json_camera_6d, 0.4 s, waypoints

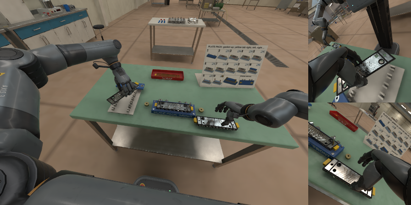R 352 74 538, -7 63 77, 13 -76 63, 68, tips 17 5 123, 27 89 125, 6 89 124, -16 89 121. L -186 -68 631, -5 71 70, -75 -49 44, 53, tips 17 -11 123, 27 -81 125, 6 -81 125, -16 -80 121. Base. Camera 542, 0 -66 -75
{"right": {"position": [0.352, 0.074, 0.538], "rotation": [-0.989, -0.143, 0.026, 0.127, -0.763, 0.634], "gripper": 0.068, "thumb": [0.017, 0.005, 0.123], "index": [0.027, 0.089, 0.125], "middle": [0.006, 0.089, 0.124], "ring": [-0.016, 0.089, 0.121]}, "left": {"position": [-0.186, -0.068, 0.631], "rotation": [-0.657, 0.509, -0.556, -0.752, -0.490, 0.440], "gripper": 0.053, "thumb": [0.017, -0.011, 0.123], "index": [0.027, -0.081, 0.125], "middle": [0.006, -0.081, 0.125], "ring": [-0.016, -0.080, 0.121]}, "base": [0.000, 0.000, 0.000]}

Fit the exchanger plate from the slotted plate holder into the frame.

{"right": {"position": [0.351, 0.074, 0.538], "rotation": [-0.988, -0.150, 0.032, 0.136, -0.760, 0.636], "gripper": 0.068, "thumb": [0.017, 0.005, 0.123], "index": [0.027, 0.088, 0.125], "middle": [0.006, 0.089, 0.124], "ring": [-0.016, 0.089, 0.121]}, "left": {"position": [-0.173, -0.070, 0.622], "rotation": [-0.195, 0.679, -0.708, -0.981, -0.141, 0.135], "gripper": 0.038, "thumb": [0.018, -0.031, 0.121], "index": [0.026, -0.070, 0.124], "middle": [0.006, -0.075, 0.124], "ring": [-0.016, -0.077, 0.121]}, "base": [0.000, 0.000, 0.000]}
